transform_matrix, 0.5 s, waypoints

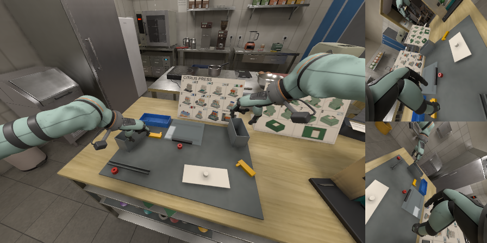R 486 -184 298, 21 -6 -98, 51 86 6, 29, tips 13 10 104, 13 68 105, 6 37 62. L 485 182 200, 22 5 -98, -51 86 -7, 29, tips 12 -10 104, 13 -68 105, 5 -37 62. Base. Camera 155 3 549, 78 3 -63, 3 -100 0
right matrix: -0.835 0.507 0.213 0.486 0.507 0.860 -0.059 -0.184 -0.213 0.059 -0.975 0.298; gripper: 0.029; thumb: 0.013 0.010 0.104; index: 0.013 0.068 0.105; middle: 0.006 0.037 0.062
left matrix: -0.834 -0.508 0.216 0.485 -0.509 0.859 0.053 0.182 -0.212 -0.065 -0.975 0.200; gripper: 0.029; thumb: 0.012 -0.010 0.104; index: 0.013 -0.068 0.105; middle: 0.005 -0.037 0.062
base: 0.000 0.000 0.000

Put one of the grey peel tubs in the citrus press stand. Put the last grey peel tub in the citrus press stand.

right matrix: -0.931 0.210 0.300 0.616 0.206 0.978 -0.044 -0.260 -0.303 0.020 -0.953 0.220; gripper: 0.055; thumb: 0.013 -0.007 0.104; index: 0.013 0.085 0.105
left matrix: -0.954 0.020 0.298 0.581 0.008 0.999 -0.040 0.264 -0.298 -0.035 -0.954 0.190; gripper: 0.055; thumb: 0.012 0.007 0.104; index: 0.013 -0.086 0.105
